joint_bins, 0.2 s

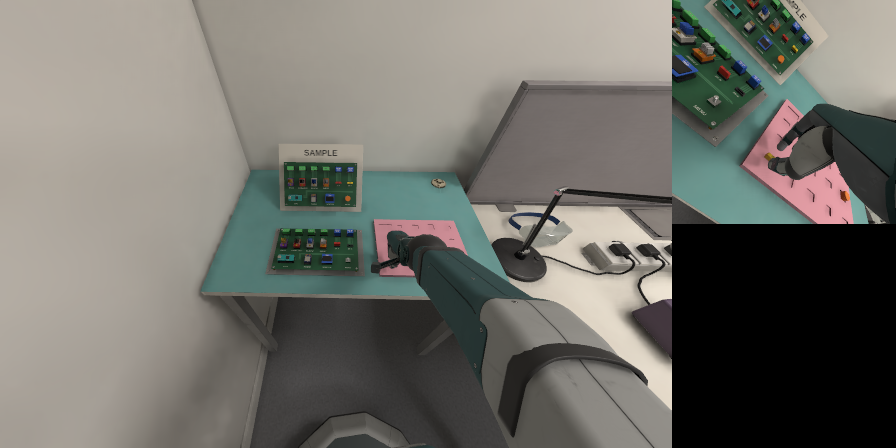R joints -80 23 105 14 -2, 144 581 44, 3 2 -100, 13 99 2, 7, tips 15 31 125, 16 62 125, 6 44 74. Torso joints 477. Base. Head 83 49. Camera -51 250 605, 7 65 -76, 99 -11 0

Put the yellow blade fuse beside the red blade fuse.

128 132 130 122 128 18 128 128 128 128 128 128 128 128 128 128 128 128 128 128 128
